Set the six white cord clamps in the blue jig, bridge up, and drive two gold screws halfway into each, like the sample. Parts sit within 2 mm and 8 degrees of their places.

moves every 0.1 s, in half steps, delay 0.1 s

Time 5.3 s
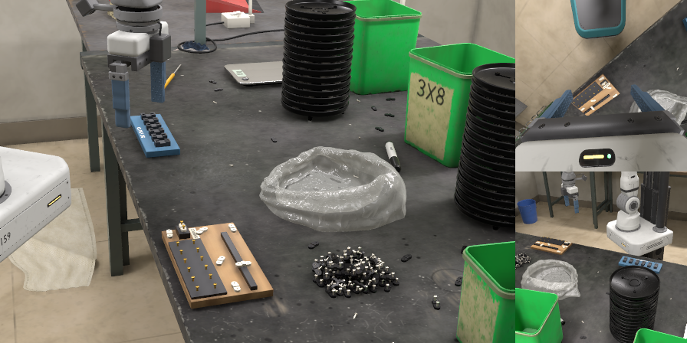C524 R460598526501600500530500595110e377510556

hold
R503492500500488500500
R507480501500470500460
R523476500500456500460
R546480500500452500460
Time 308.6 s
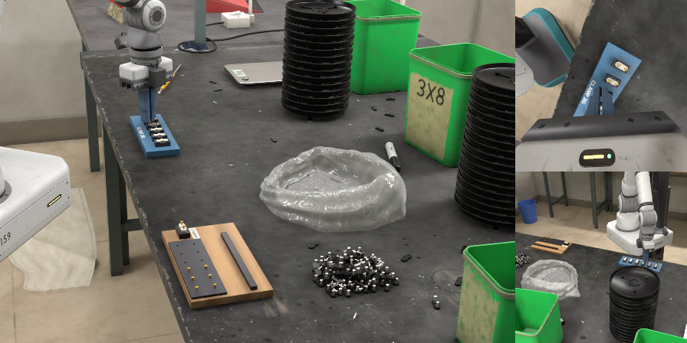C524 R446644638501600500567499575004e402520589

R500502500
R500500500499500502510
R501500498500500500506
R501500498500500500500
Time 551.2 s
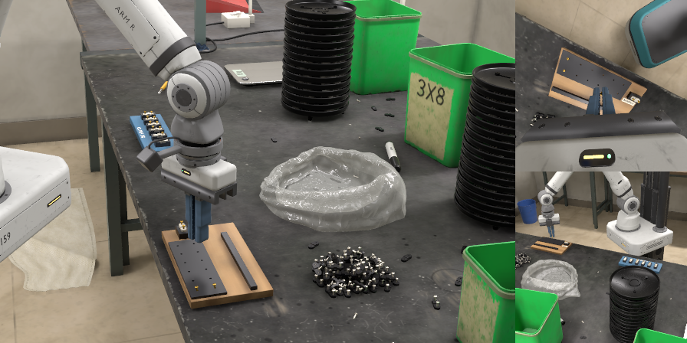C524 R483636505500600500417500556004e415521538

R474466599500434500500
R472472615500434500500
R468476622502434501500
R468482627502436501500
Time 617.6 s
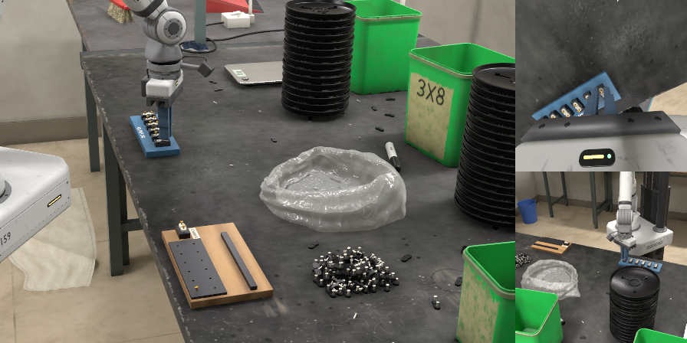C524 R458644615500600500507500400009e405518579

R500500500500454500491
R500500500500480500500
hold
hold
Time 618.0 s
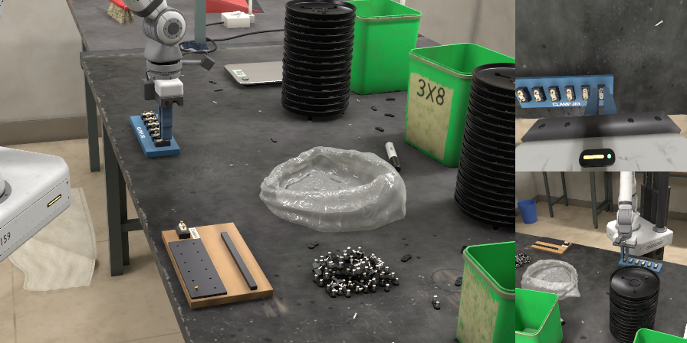C524 R458644615500600500538500407004e406518579

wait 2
R500502500
R500504500500508500500
R500504500500546500500
R500504500500588500500
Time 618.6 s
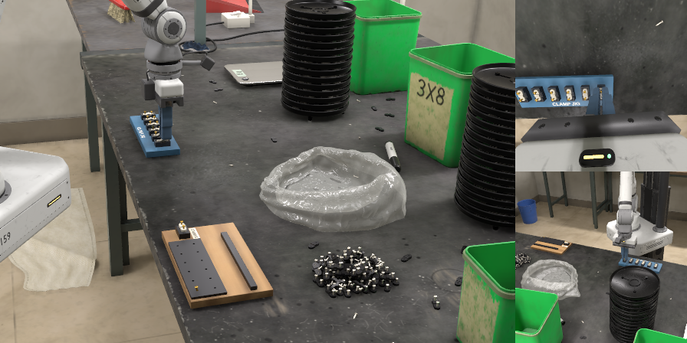C524 R458644615500600500532500405004e406518579

R500504500500610500500
R500504500500614500500
R500504500498616499500
R500504500498616499500
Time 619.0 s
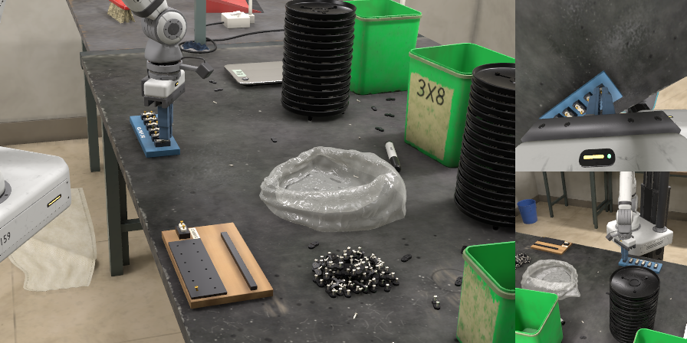C524 R458644615500600500456500410004e406518579

R500504500500616500500
R500504500500616500500
R500504500500616500500
R498504499500616500500
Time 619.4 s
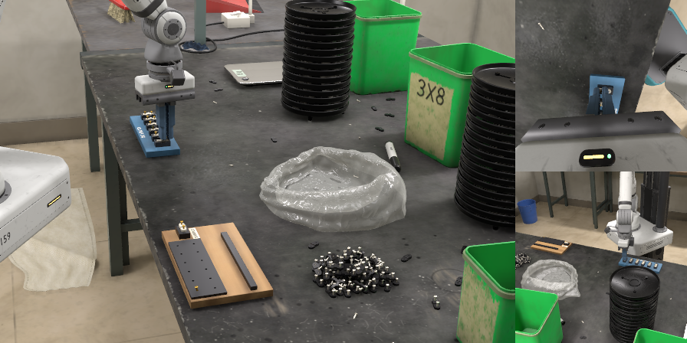C524 R458644615501600500404501472004e406518579

R498504499500616500500
R498504499499616502500
R497504500499616502500
R497504500500616500500
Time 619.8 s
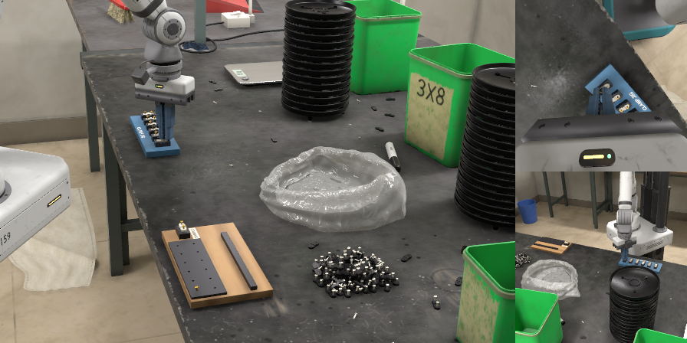C524 R458644615500600500415500553004e406518579

R499504502500614500500
R499504502500614500500
R499504502502616501500
R499504502500616500500
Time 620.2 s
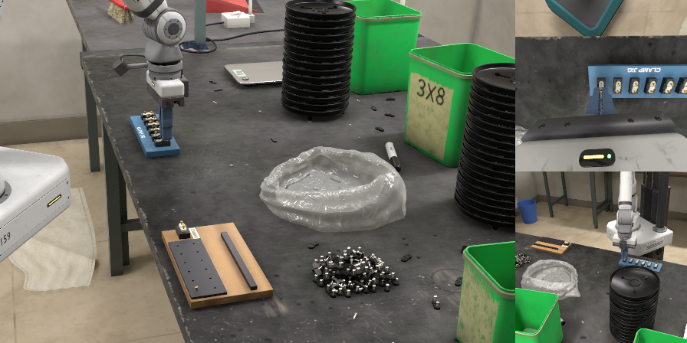C524 R458644615500600499481501598004e406518579

R499504502500616500500
R499504502500616500500
R499504502501616498500
R499504502501616498500
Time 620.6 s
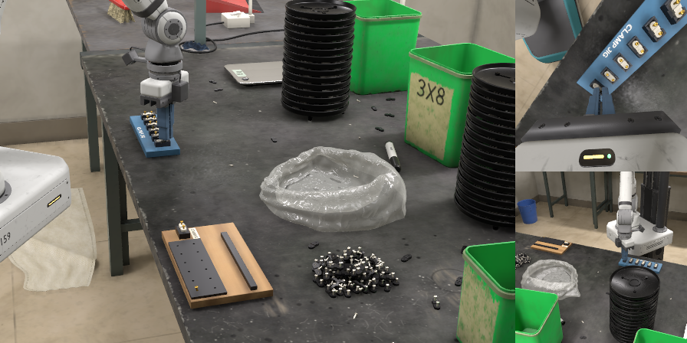C524 R458644615500600500560500580004e406518579

R499504502500616500500
R499504502500616500500
R499504502500616500500
R499504502501616498500
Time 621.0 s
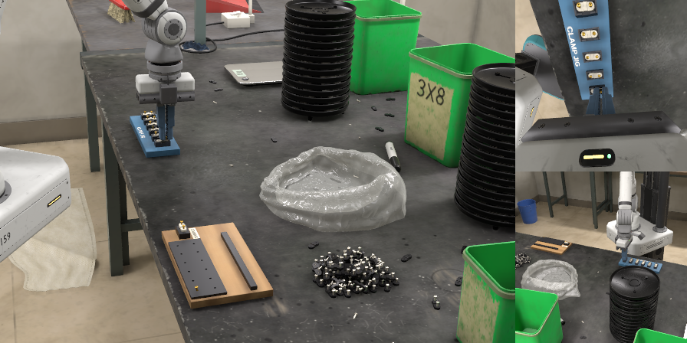C524 R458644615500600500600500509004e406518579

R500504500500616500500
R500504500500608500500
R500504500500568500500
R500504500500526500500
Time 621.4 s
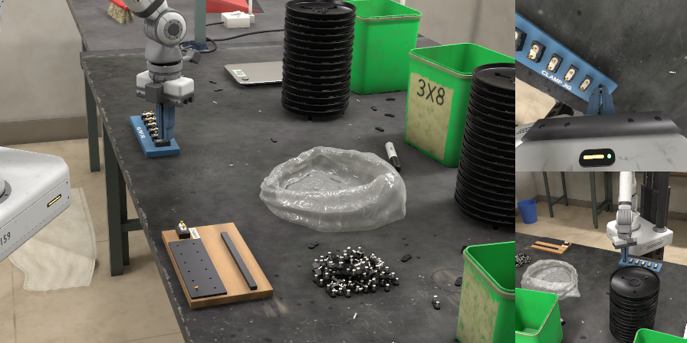C524 R458644615500600500577500436004e406518579

R500504500500506500500
hold
hold
R500502500
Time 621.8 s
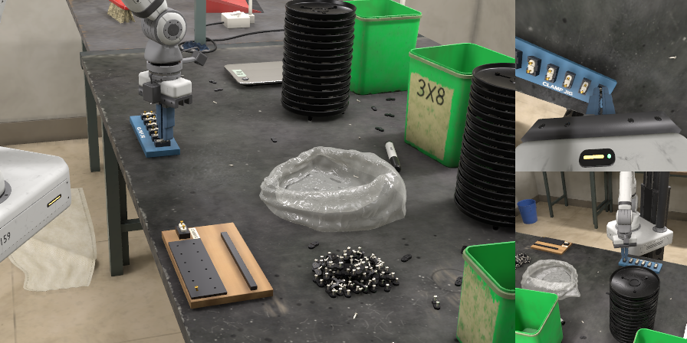C524 R458644615500600500574500433004e406518579

R500500500500500500510
R499500502500500500506
hold
R500500500
R500500500500492500500
